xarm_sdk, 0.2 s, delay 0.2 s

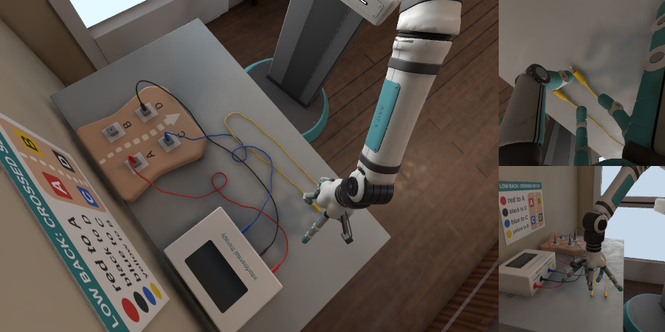R 558 420 62, 0 -1 -100, -16 -99 1, 51, tips 0 -33 146, 113 -37 129, 20 27 147, -20 27 146, -113 -37 129. Base. Camera 835 265 804, -29 -10 -95, -64 76 11
arm.set_servo_cartesian([558.5, 420.2, 62.0, 179.4, -0.3, -9.0])
arm.set_gripper_position(273)
arm.move_thumb(0.0, -33.1, 146.5)
arm.move_index(112.7, -36.6, 129.2)
arm.move_middle(20.1, 26.8, 146.7)
arm.move_ring(-20.0, 26.8, 146.2)
arm.move_little(-113.3, -36.9, 128.7)
base.move(0.0, 0.0, 0.0)

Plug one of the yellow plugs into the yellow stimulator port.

arm.set_servo_cartesian([557.4, 418.4, 49.7, 179.3, -0.3, -9.5])
arm.set_gripper_position(272)
arm.move_thumb(0.0, -33.8, 146.5)
arm.move_index(113.2, -36.7, 128.8)
arm.move_middle(20.1, 26.7, 146.7)
arm.move_ring(-20.0, 26.7, 146.3)
arm.move_little(-113.2, -37.0, 128.8)
base.move(0.0, -0.2, 0.0)
